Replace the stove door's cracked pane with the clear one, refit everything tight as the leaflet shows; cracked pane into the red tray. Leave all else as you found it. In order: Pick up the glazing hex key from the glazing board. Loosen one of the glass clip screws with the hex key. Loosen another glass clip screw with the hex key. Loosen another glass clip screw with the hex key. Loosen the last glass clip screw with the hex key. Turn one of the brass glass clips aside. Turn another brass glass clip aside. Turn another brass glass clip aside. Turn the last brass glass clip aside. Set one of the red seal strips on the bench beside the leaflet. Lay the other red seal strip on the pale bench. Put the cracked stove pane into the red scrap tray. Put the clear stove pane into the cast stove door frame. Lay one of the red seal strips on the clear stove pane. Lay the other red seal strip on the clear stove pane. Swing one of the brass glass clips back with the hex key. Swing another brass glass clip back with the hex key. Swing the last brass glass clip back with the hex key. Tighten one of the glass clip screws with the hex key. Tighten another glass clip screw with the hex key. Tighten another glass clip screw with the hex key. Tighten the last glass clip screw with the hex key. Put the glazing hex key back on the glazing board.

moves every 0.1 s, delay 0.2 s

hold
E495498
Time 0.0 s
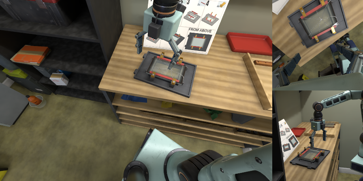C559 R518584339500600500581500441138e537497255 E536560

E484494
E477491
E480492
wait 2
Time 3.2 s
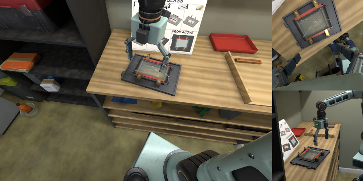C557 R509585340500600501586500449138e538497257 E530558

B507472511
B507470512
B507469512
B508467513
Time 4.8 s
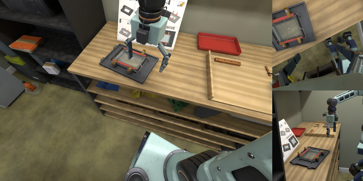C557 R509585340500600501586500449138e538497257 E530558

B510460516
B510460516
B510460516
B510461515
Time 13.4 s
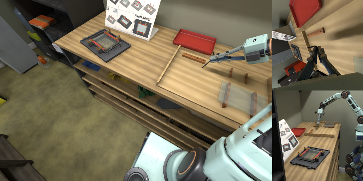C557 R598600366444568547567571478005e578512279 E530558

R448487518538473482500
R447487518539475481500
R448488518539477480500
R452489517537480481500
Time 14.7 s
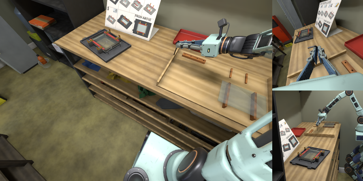C557 R558590380434542563569500572005e573507274 E530558

B500510500
B501512500
B501516500
B501518500
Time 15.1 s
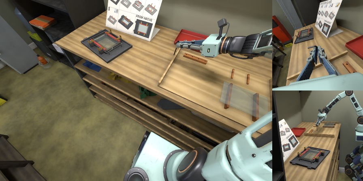C557 R558590380434542563569500572005e573507274 E530558

B500521500
B500524500
B501527500
B501529500
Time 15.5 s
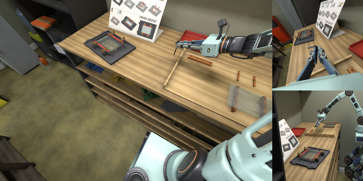C557 R558590380434542563569500572005e572507274 E530558

B501531500
B501532500
B501534500
B501536500
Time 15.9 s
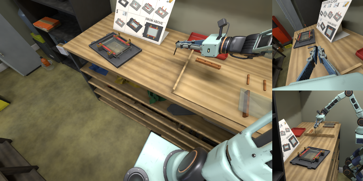C557 R558590380434542563569500572005e573507274 E530558

B501537500
B502539500
B502539500
B501539500
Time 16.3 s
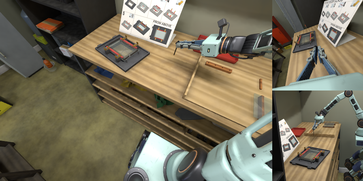C557 R558590380434542563569500572005e573507274 E530558

B501539500
B501540500
B501539500
B501538499
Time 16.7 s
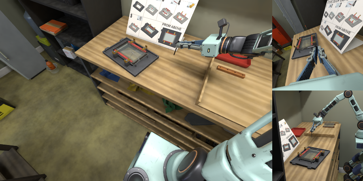C557 R558590380434542563569500572005e573507274 E530558

B501537499
B501536500
B501535500
B502534500
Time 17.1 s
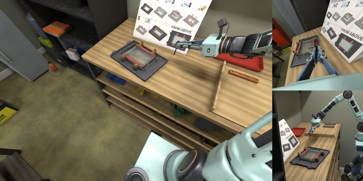C557 R558590380434542563569500572005e573507274 E530558

B502532500
B501530500
B500528500
B500526500
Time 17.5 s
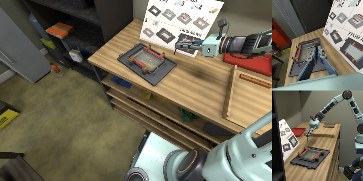C557 R558590380434542563569500572005e572507274 E530558

B501522500
B501519500
B501517500
B500515500
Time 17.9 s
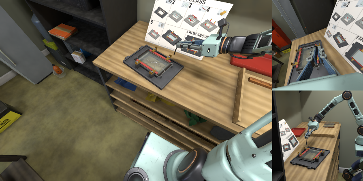C557 R558590380434542563569500572005e572507274 E530558

B500511500
B500508500
hold
hold
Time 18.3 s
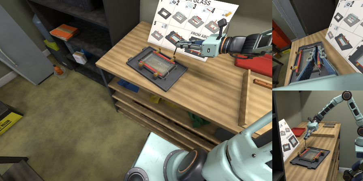C557 R558590380434542563569500572005e573507274 E530558

hold
R500500500
hold
hold
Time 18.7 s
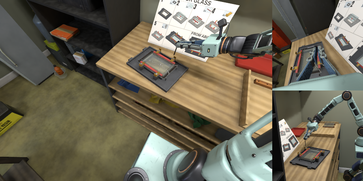C557 R558590380434542563569500572005e573507274 E530558

R502507498
R503513495501500499500
R502513495
R500508497
R499506499
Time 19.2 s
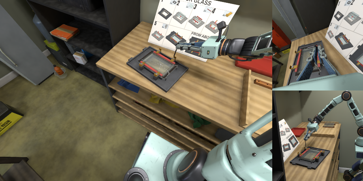C557 R558594379435542563569499572005e574508274 E530558

R500505499
R500503500
hold
hold
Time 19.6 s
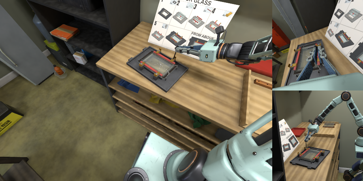C557 R558596378435542563569499572005e575509275 E530558

hold
R501501501
hold
R502501502
R502501502
hold
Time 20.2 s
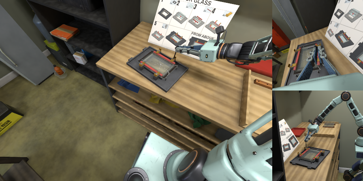C557 R559596379434542563569499572005e575509275 E530558

hold
hold
R500501500
R500502499
hold
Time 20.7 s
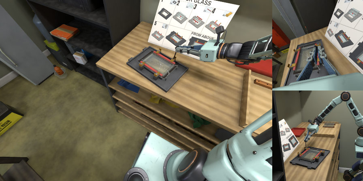C557 R559596379435542563569499572005e575509275 E530558

hold
R499500500499500499500
hold
hold
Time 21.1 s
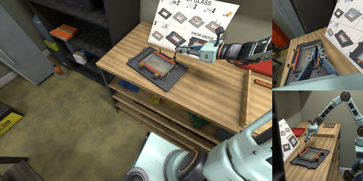C557 R559597379435542563569499572005e575509275 E530558

hold
R500500500500500501528
hold
hold
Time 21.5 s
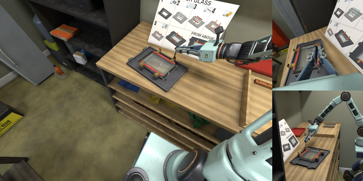C557 R559597379435543563569499572005e575509275 E530558

hold
hold
hold
R505497495
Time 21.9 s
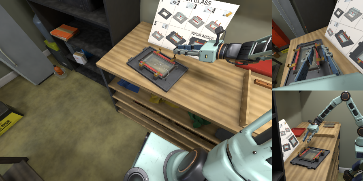C557 R559597379435542563569499572034e575509275 E530558

R514491486
R515484485493504500506
R505478494480510501500
R494476502471515501500
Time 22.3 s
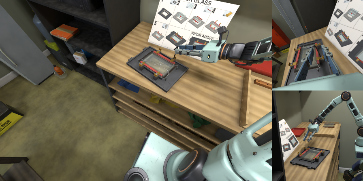C557 R562594375435543563570500571034e573507271 E530558

R492478504469518500500
R493481503470521499500
R494485503471523499500
R494488504473524498500
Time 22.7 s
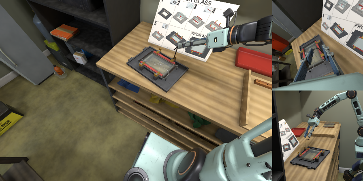C557 R561585375449567554584526548040e559501266 E530558

R495491504474526496500
R494494504477527495500
R494498503478529494500
R495502503480530493500
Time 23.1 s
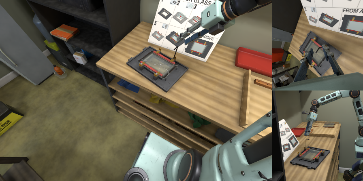C557 R558580377469587539595533502040e553500269 E530558

R494504503482530491500
R494507503483530490500
R494511503485531489500
R496510503489524490500
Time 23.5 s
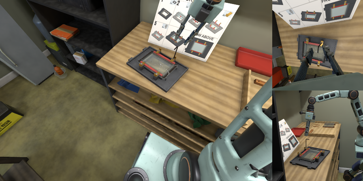C557 R556580378493598520587516454040e547504279 E530558

R497505501495512495500
R500501499499503499500
R501500499
hold
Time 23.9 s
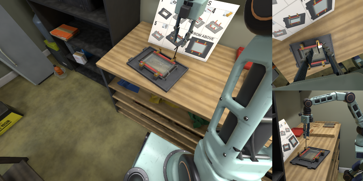C557 R554584379507600507572500431040e544508286 E530558

R500506502499500501500
R503516505497500502500
R504522506497500502488
R503519503
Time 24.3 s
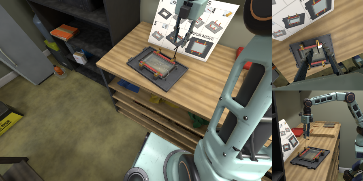C557 R554585380506600506572500431040e545509289 E530558

R500511500
hold
R500501500
hold
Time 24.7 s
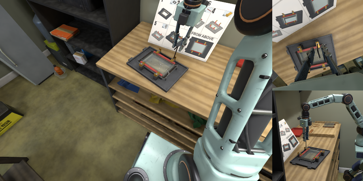C557 R555592381505600504572499431028e545510291 E530558

R500500500500500501472
hold
R500500500500500500500
hold
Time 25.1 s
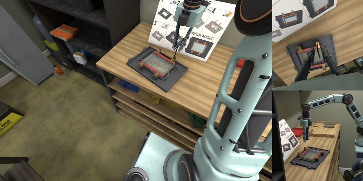C557 R555592381504600504572500431017e546510291 E530558

hold
hold
hold
hold
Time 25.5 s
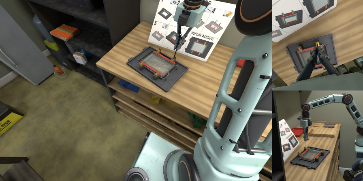C557 R555592381504600504572500431004e545510291 E530558

R502500502498500502500
R503500503496496504500
R503501503496479503500
R501500501499460501500
R500500500500451500500
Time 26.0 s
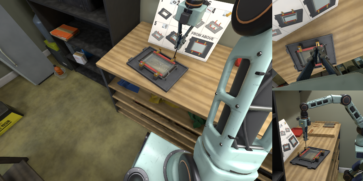C557 R556592382500600500580500441004e548513295 E530558

R500500500500449500500
R501500500500449501500
R500500500500449501500
R500500500500449500500
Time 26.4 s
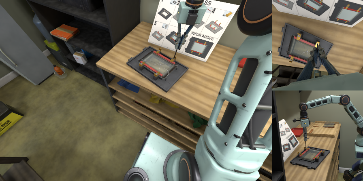C557 R556592382500600500599500511004e551513294 E530558

R500500500500449500500
R500500500500450501500
R500500500500450501500
R500500500500449500500
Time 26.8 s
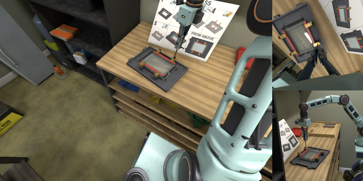C557 R556592382500600500565500576004e555514294 E530558

R500500500500449500500
R500500500500449500500
R500500500500450501500
R500500501499449501500
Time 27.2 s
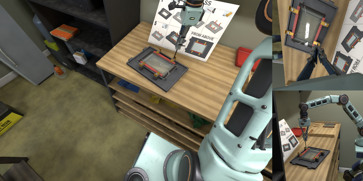C557 R556592382500600500494500600004e559514294 E530558

R499501500499449500500
R500501500500449500500
R500501499500450501500
R501501499500450501500
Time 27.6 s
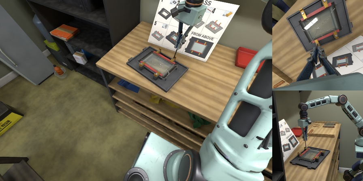C557 R556592382501600500427501568004e563516294 E530558

R501501499500453501500
R500501500499470500500
R500501500499490500500
hold
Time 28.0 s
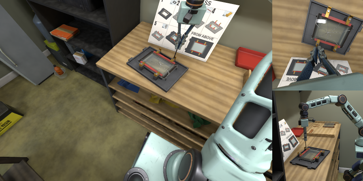C557 R556592382500600500401500512004e566517294 E530558

R500501500500500500500
hold
R500500500
R500496500
